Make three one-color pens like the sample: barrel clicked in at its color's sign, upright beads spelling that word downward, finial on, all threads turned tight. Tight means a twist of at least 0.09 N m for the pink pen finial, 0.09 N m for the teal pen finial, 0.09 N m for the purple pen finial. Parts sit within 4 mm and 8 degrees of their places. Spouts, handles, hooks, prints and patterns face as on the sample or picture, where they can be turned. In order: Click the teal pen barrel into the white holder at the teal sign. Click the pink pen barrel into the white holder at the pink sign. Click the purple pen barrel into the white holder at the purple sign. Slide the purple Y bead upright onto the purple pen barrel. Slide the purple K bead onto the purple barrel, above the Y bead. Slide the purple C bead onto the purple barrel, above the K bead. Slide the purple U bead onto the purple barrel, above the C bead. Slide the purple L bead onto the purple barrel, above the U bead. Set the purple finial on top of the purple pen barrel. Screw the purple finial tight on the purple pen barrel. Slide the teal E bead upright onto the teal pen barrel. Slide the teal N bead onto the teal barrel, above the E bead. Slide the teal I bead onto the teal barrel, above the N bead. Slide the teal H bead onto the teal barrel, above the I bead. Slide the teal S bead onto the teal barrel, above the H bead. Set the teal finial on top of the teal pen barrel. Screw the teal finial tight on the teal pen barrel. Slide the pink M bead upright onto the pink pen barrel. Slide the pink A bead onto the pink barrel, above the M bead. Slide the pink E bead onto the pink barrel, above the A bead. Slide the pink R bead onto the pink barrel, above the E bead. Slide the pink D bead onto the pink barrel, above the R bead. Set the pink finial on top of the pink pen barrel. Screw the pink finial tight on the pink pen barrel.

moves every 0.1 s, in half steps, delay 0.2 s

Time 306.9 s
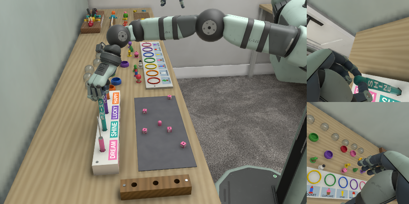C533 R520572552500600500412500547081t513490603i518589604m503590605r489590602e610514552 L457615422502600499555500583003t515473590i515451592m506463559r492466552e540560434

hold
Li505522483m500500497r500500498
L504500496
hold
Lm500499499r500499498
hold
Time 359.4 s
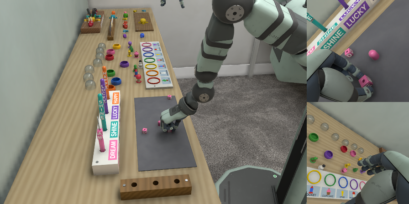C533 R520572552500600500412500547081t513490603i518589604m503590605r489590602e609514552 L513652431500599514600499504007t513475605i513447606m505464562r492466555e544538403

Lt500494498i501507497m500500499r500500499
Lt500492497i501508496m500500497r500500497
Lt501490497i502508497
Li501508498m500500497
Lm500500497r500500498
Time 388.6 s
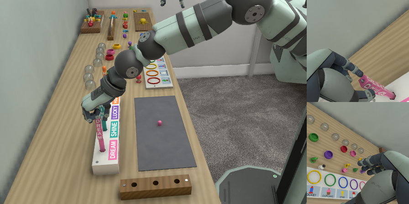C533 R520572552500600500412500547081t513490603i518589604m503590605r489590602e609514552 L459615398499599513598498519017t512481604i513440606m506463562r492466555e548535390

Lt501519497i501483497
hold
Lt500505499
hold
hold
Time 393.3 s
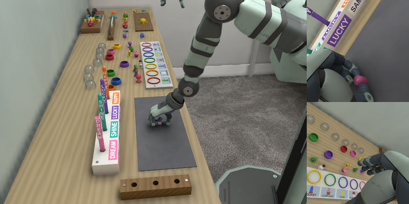C533 R520572552500600500412500547081t513490603i518589604m503590605r489590602e609514552 L505655440502600499599498489005t514475591i515450592m505464563r492466555e542541416

Lt501497498i501504497m501500497r500500498
hold
Lm500500497r500500497
Lt500496499m500500497
Li500504499r500500498
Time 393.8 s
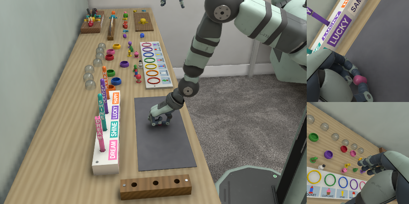C533 R520572552500600500412500547081t513490603i518589604m503590605r489590602e609514552 L505655440502600499599498489004t515474590i515451591m506464560r492466553e542541416

L502496500m500500497r500500498
L502486500r500500498
L500472498
L491452486500496500500i501504498m500499498r500499498
L475434473500494500500
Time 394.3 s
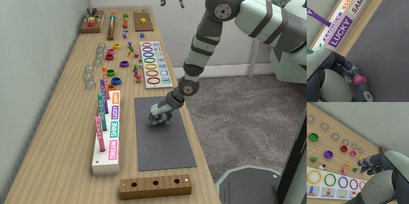C533 R520572552500600500412500547081t513490603i518589604m503590605r489590602e609514552 L505654440502600499599498489004t515474590i515451592m505464556r492466550e543541416

L460426458500490500500
L448428448500486500500
L441430441500484500500
L439430439500484500500
L441430441500486500500
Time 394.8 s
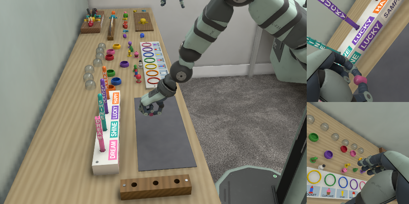C533 R520572552500600500412500547081t513490603i518589604m503590605r489590602e609514552 L495637431502600500600498498004t515474590i516451592m505463554r492465549e549530409

L443430441500486500500
L443430441500486502500
L441432439500484502500
L435440437500484500500
L433454435500482500500
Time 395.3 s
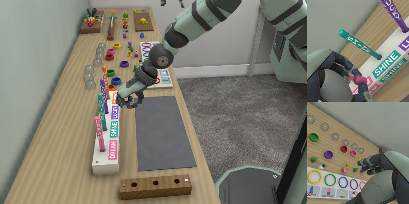C533 R520572552500600500412500547081t513490603i518589604m503590605r489590602e609514552 L479619416501600500599499511004t515474590i516451592m505463554r492465549e554524401

L435476435498484500500
L441494439498486500500
L456502456500488502500
L473502473500492502500
L489500487
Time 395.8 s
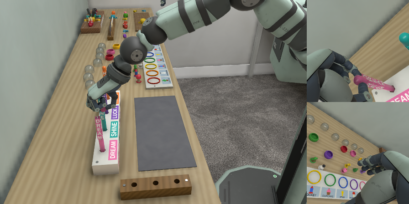C533 R520572552500600500412500547081t513490603i518589604m503590605r489590602e609514552 L461612400502600499597498525004t514474590i516451592m505463554r492465549e550530399

hold
hold
hold
L504504498
L504510498
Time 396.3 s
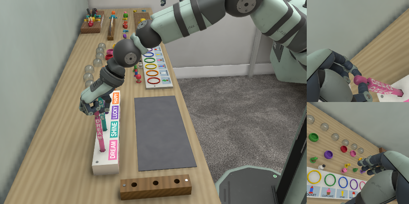C533 R520572552499600500412500547081t513490603i518589604m503590605r489590602e609514552 L459612398501600499596499528004t514474590i516451592m505463554r492465549e547533399

L504512498
L502510500
L502504500
hold
hold
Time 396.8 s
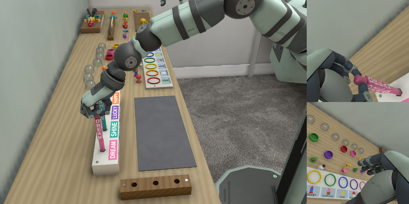C533 R520572552500600500412500547081t513490603i518589604m503590605r489590602e609514552 L459615397501600500596499528004t514474590i516451591m505463554r492465549e547534399

Lt500497499i500503498
Lt500499500i500501500
Lt500501500i500499500
hold
Lt500501500i500499500
Lt500502500i500499500
Lt500504500i500497500
Li500497500
Lt500501500i499496500m500501503r500501503
Lt500499500i499497500m500500505r500501505
Lt500498500m500500505
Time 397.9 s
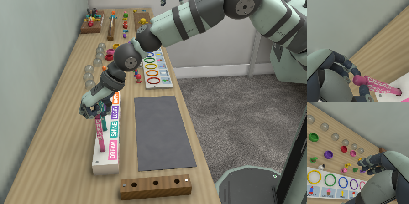C533 R520572552500600500412500547081t513490603i518589604m503590605r489590602e609514552 L459615397501600499596499528010t514478590i515448591m505463554r492465549e547534399

L504496500m500500505r500500504
L504494500
hold
Lm500500501
hold
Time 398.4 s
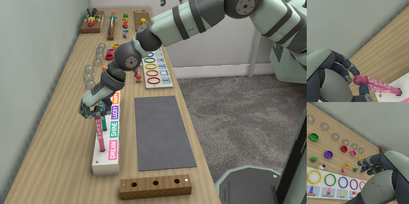C533 R520572552500600500412500547081t513490603i518589604m503590605r489590602e609514552 L459614398501600500596499528010t514477590i514445591m505464561r492466554e547534399

hold
Lt500497500i500503500
Lt500495500i500505500
hold
Lt500499500i500505500
Lt500503500i500505500
Lt500501499i500501499
Lt501497498i501503498m500500498r500500498
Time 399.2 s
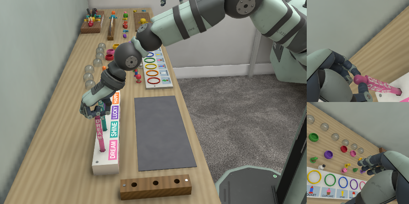C533 R520572552500600500412500547081t513490603i518589604m503590605r489590602e609514552 L459614398501600499596499528005t514474591i515449592m505464562r492466555e547534399

Lm500500497
Lt501496499i501504498r500500498
Lm500500497r500500498
Lm500500497r500500498
Lt500496499r500500498
Lm500500497r500500498
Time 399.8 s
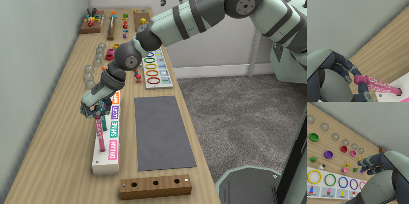C533 R520572552500600500412500547081t513490603i518589604m503590605r489590602e609514552 L459614397501600499596499528004t515474590i516451591m505464559r492466553e547534399

hold
Lr500499498
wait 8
Lt500498499i500501499m500500501r500500501
Lt500502500i500496500m500500502r500500502
Lt500503500i500495500m500500503
Lr500501502
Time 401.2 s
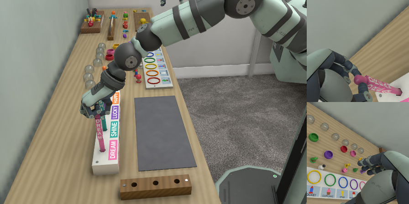C533 R520572552500600500412500547081t513490603i518589604m503590605r489590602e609514552 L459614397501600500596499528004t514474590i516451591m505463555r492465549e547534399

Lt501501500m500500502r500501502
Li499500500m500500502
Li499501500r500500502
Lt501498499i500504499
Lt500495499i501507499m500500501
Lt500493498i501509498
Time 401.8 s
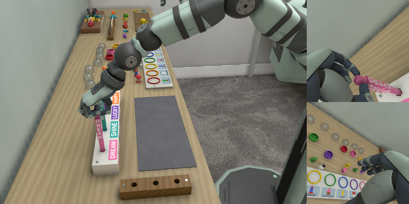C533 R520572552500600500412500547081t513490603i518589604m503590605r489590602e609514552 L459614398501600500596499528009t515476590i515446591m505464559r492466552e547534399

Lt499494499
Lm500500501
Lt498494499i502505498r500500501
Lt498494498
Lt497494498i503506497
hold
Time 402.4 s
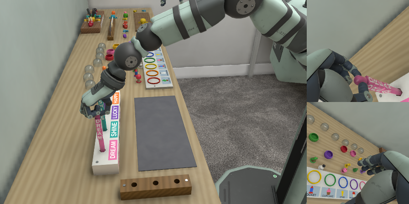C533 R520572552500600500412500547081t513490603i518589604m503590605r489590602e609514552 L459614398501600499596499528004t515473590i515451592m505464560r492466554e547534399

Lt498493498i502507497
Lt498493498
hold
Lt497499500i502501500
Lt497502500i504498500
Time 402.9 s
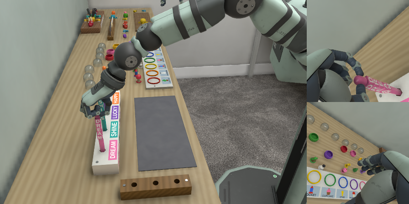C533 R520572552500600500412500547081t513490603i518589604m503590605r489590602e609514552 L459614398501600499596499528002t510472590i521452592m505464561r492466554e547534399

Lt497503500i504497500
Lt500503500i500496500
Lt505503500i496496500
Lt509503500i492496500
Lt509502500i492498500
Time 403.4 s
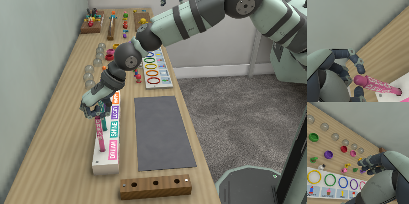C533 R520572552500600500412500547081t513490603i518589604m503590605r489590602e609514552 L459614397501600499596499528005t506474590i524450592m505464561r492466554e547534399

Lt506499499i495501499
Lt502496499i498505499
Lt500493498i500508498
Lt499493499i501508498
hold
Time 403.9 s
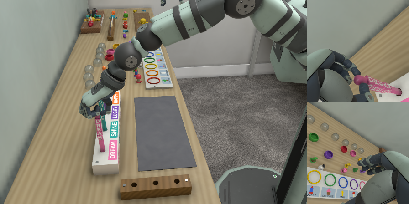C533 R520572552500600500412500547081t513490603i518589604m503590605r489590602e609514552 L459614397501600500596499528007t516475590i515448591m505464561r492466554e547534399

Lt498495499
Lt498495498i502506498
Lt497494498
Li503507497
Lt498493498
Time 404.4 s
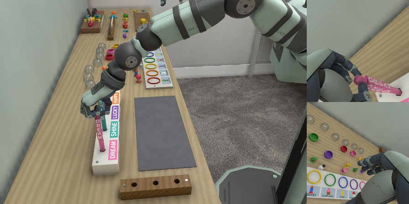C533 R520572552500600500412500547081t513490603i518589604m503590605r489590602e609514552 L459614398501600499596499528003t514473591i516450592m505464561r492466554e547534399

Lt498493498
Li500507497
Lt498499500i502502500
Lt497501500i503499500
Lt496502500i503497500
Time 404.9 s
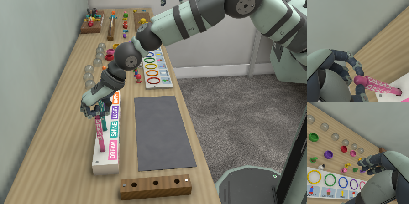C533 R520572552500600500412500547081t513490603i518589604m503590605r489590602e609514552 L459614398501600499596499528001t509472591i521452592m505464561r492466554e547534399

Lt498502499i501496499
Lt503503499i498496499
Lt508503500i494496500
Lt510503500i492497500
Lt507501500i493499500
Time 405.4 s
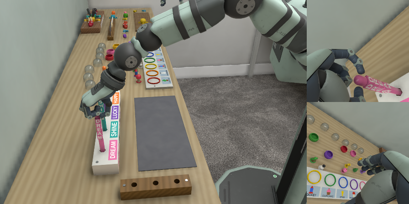C533 R520572552500600500412500547081t513490603i518589604m503590605r489590602e609514552 L459614397501600499596499528005t506474590i523449591m505464561r492466554e547534399

Lt504498499i497503499
Lt501494499i499507499
Lt500493498i501509498
Lt499494499
hold
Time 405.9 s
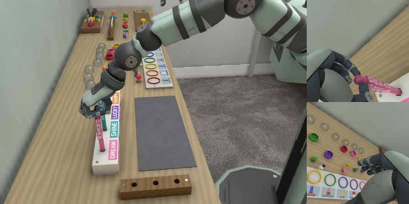C533 R520572552500600500412500547081t513490603i518589604m503590605r489590602e609514552 L459614397501600500596499528005t516475590i515449591m505464561r492466554e547534399

Lt498495499i502506498
hold
Lt497494498i503506497
Lt497493498
Li502507497
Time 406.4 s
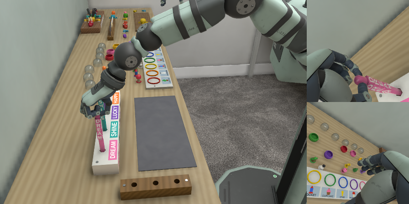C533 R520572552500600500412500547081t513490603i518589604m503590605r489590602e609514552 L459614398501600499596499528003t513473591i517451592m505464561r492466554e547534399

Lt499493498
Lt500493498
Lt497500500i502500500
Lt496502500i503497500
Lt497503500
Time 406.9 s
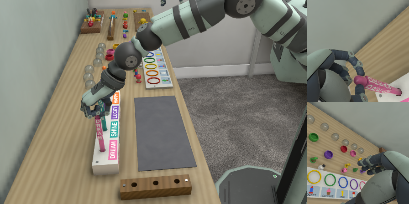C533 R520572552500600500412500547081t513490603i518589604m503590605r489590602e609514552 L459614398501600499596499528001t508472590i522453592m505464561r492466554e547534399

Lt501503500i499496500
Lt506503500i495496500
Lt509503500i492496500
Lt508501499i492498499
Lt505499499i495502499
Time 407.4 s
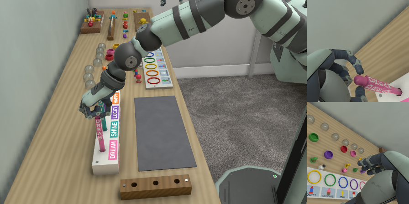C533 R520572552500600500412500547081t513490603i518589604m503590605r489590602e609514552 L459614397501600499596499528007t509475590i521448592m505464561r492466554e547534399

Lt502496499i499506499
Lt501493499i501509499
Lt499494499i501508498
hold
Lt498495498i501505497
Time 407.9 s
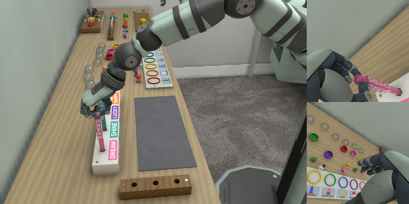C533 R520572552500600500412500547081t513490603i518589604m503590605r489590602e609514552 L459614397501600500596499528004t516474590i515451592m505464561r492466554e547534399

Li502506497
Lt498494498i503506497
Lt497494498i503506497
Lt497493498i502507497
Li501507497
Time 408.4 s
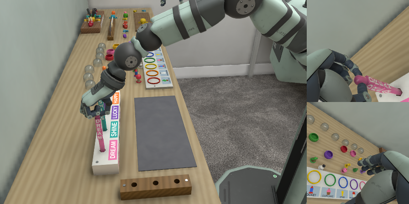C533 R520572552500600500412500547081t513490603i518589604m503590605r489590602e609514552 L459614397501600499596499528003t513473590i518451592m505464561r492466554e547534399

Lt499493498
Lt498499500i502502499
Lt497502500i503499499
Lt497502500i504497499
Lt499503500i501496500
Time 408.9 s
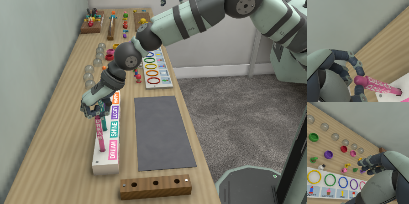C533 R520572552500600500412500547081t513490603i518589604m503590605r489590602e609514552 L459614398501600499596499528001t507472590i522452592m505464561r492466554e547534399

Lt504503500i497496500
Lt508503500i492496500
Lt509502500i491497500
Lt506500500i494500500
Lt503497499i498505499
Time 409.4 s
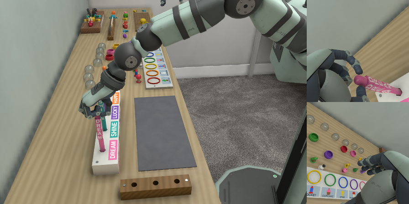C533 R520572552500600500412500547081t513490603i518589604m503590605r489590602e609514552 L459614397501600499596499528008t511476590i519447591m505464561r492466554e547534399

Lt501494499i500508499
Lt501493498i501508498
Lt499494499i501506498
hold
Lt498495499i502506498
Lt498494498
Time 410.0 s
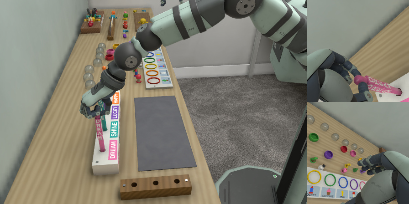C533 R520572552500600500412500547081t513490603i518589604m503590605r489590602e609514552 L459614398501600500596499528004t515473590i515450591m505464561r492466554e547534399

Lt497494498i503506498
Lt497493498i502507497
Li502507497
Lt499493498i501507497
hold
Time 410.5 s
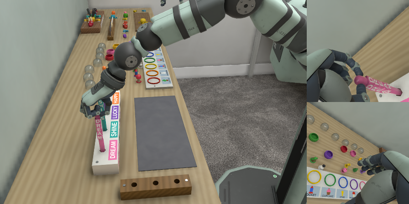C533 R520572552500600500412500547081t513490603i518589604m503590605r489590602e609514552 L459614398501600499596499528002t510473591i519451592m505464561r492466554e547534399

Lt497501500i502500500
Lt496503500i503497500
Lt498503500
Lt502503500i499496500
Lt507503500i494496500
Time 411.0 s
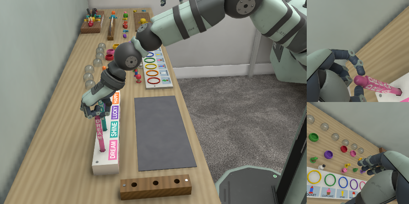C533 R520572552500600500412500547081t513490603i518589604m503590605r489590602e609514552 L459614398501600499596499528003t506473590i523451592m505464561r492466554e547534399

Lt509503500i491496500
Lt508501499i493499499
Lt504498499i496503499
Lt502495499i500507499
Lt501493498i501508498
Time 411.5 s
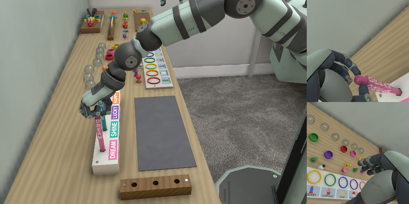C533 R520572552500600500412500547081t513490603i518589604m503590605r489590602e609514552 L459614397501600499596499528009t515476590i516446591m505464561r492466554e547534399

Lt499494499i501507498
hold
Lt498495499i501506498
Lt498494498i502506497
Lt498494498i503506497
Lt498494498
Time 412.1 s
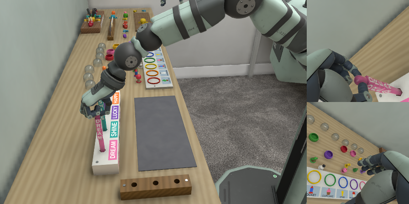C533 R520572552500600500412500547081t513490603i518589604m503590605r489590602e609514552 L459614398501600500596499528004t514473590i515451592m505464561r492466554e547534399

Lt498493498i502507497
Lt498493498i501507497
hold
Lt497500500i502501500
Lt497502500i504498500
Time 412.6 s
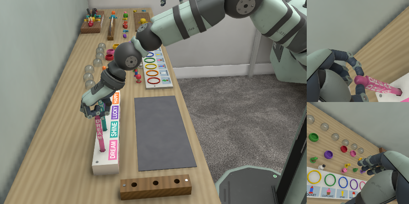C533 R520572552500600500412500547081t513490603i518589604m503590605r489590602e609514552 L459614398501600499596499528001t509472590i521452592m505464561r492466554e547534399

Lt497503500i503497500
Lt500503500i500496500
Lt505503500i496496500
Lt509503500i492496500
Lt509502500i492498500
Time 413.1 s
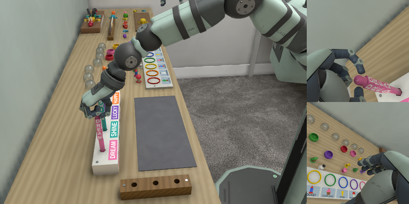C533 R520572552500600500412500547081t513490603i518589604m503590605r489590602e609514552 L459614398501600499596499528005t506474590i524449592m505464561r492466554e547534399

Lt506500499i495501499
Lt502496499i498505498
Lt501493499i501508498
Lt499493499i501508498
hold
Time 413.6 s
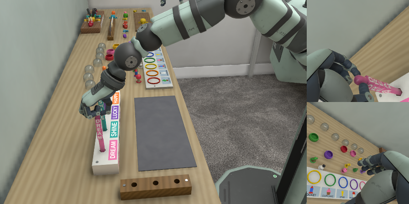C533 R520572552500600500412500547081t513490603i518589604m503590605r489590602e609514552 L459614398501600500596499528006t515475590i515449591m505464561r492466554e547534399

Lt498495498
Li502506498
Lt497494498
Li503506497
Lt498493498i502507497
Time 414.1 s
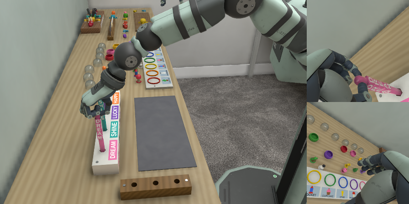C533 R520572552500600500412500547081t513490603i518589604m503590605r489590602e609514552 L459614398501600499596499528004t514473590i517451592m505464561r492466554e547534399

Lt498493498
Li500507497
Lt498499500i502502500
Lt498501500i503499500
Lt497503500i503497500
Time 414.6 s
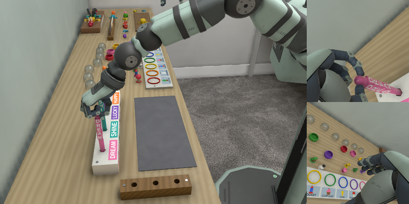C533 R520572552500600500412500547081t513490603i518589604m503590605r489590602e609514552 L459614398501600499596499528001t508472590i521453592m505464561r492466554e547534399

Lt498503500i501496500
Lt502503500i497496500
Lt507503500i493496500
Lt510502500i492497500
Lt508500500i494499500
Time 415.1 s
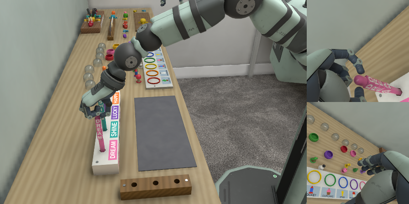C533 R520572552500600500412500547081t513490603i518589604m503590605r489590602e609514552 L459614397501600499596499528006t507475590i522448592m505464561r492466554e547534399

Lt504498499i497503499
Lt501494498i500507498
Lt500493498i501509498
Lt499494499
hold
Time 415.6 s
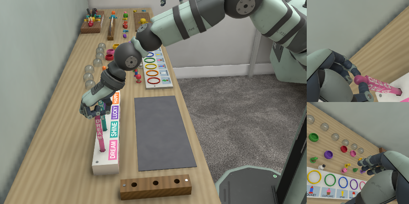C533 R520572552500600500412500547081t513490603i518589604m503590605r489590602e609514552 L459614397501600500596499528004t516474589i516450591m505464561r492466554e547534399

Lt498495498
Lt498494498i502506497
Lt497494498i503506497
Lt497493498
Li502507497
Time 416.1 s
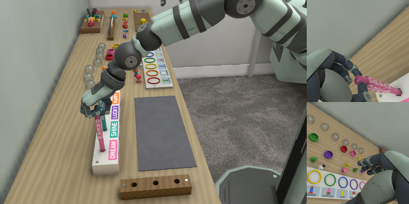C533 R520572552500600500412500547081t513490603i518589604m503590605r489590602e609514552 L459614398501600499596499528003t513473590i517451592m505464561r492466554e547534399

Lt499493498
Li500507497
Lt498500500i502500499
Lt496503500i503497500
Lt497503500
